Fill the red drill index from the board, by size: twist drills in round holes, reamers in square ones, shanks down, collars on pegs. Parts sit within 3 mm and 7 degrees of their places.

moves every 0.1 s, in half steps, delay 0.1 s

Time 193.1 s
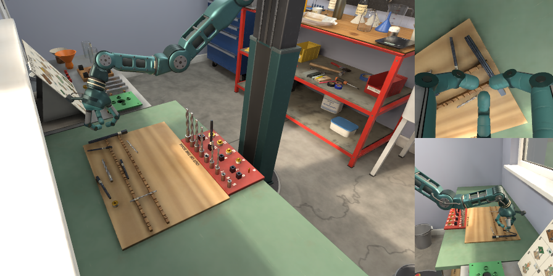C536 R404643460501600500547500588018t500483637i515509636m485509637e471593504

R494546495
R494552495
R497544497t500498500
R498536499
R500528500
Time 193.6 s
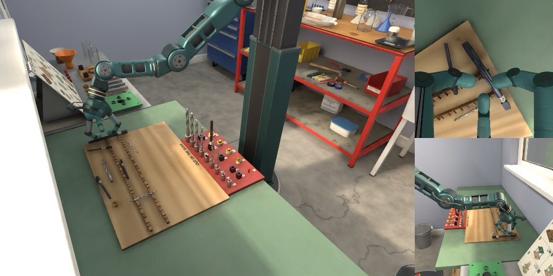C536 R403653459501600500547499588027t500478637i519511636m481511637e470592503

R500520500
R500514500
R500508500
hold
hold
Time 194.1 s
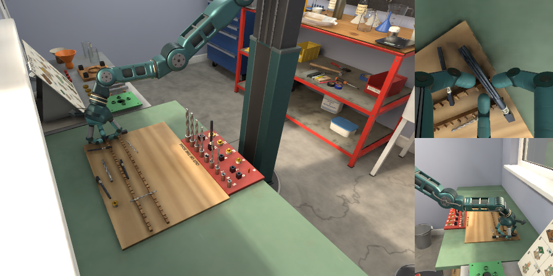C536 R403658459500600500547500588027t500478637i519511636m481511637e470591503

hold
Rt500506500i496498500m504497500
hold
Ri496498500m505497500
Rt500504500i496498500m505497500
Rt500504500i499500500m505497500
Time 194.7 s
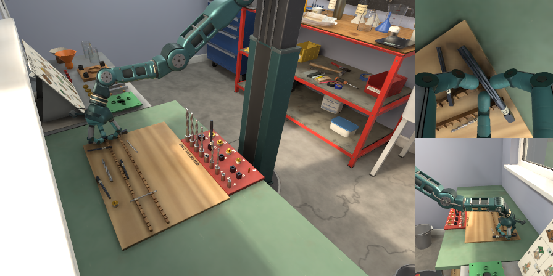C536 R403658459500600500547500588019t500483636i516509637m485509637e470591503

Rt500504500m505497500
R500500500t500504500m505497500
Rt500505500i500500499m505497499
Rt500505500m505497499
Rt500505500m501499499
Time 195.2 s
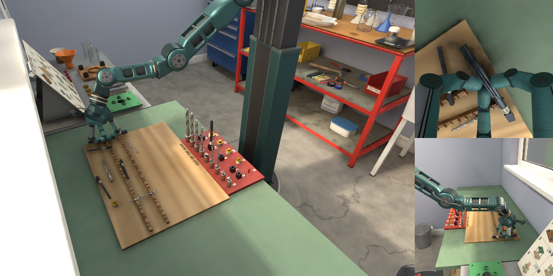C536 R403658459501600500547500588012t500489637i517510637m490506638e470591503

hold
Rt500505495i492495495m509495493
Rt500509491i485492490m516491487
Rt500513488i481489485m521488481
Ri482490486m520489482
